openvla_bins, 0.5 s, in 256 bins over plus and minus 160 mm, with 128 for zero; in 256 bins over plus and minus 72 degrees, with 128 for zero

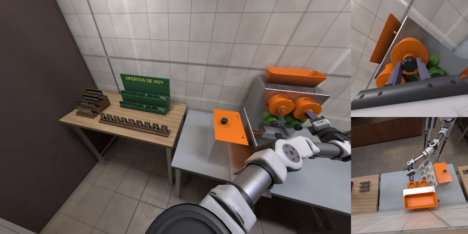R 718 -7 620, 26 -63 73, 70 64 30, 37. Base. Camera 723, 0 -76 -65

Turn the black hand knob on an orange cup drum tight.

127 128 128 134 114 145 64 128 128 128
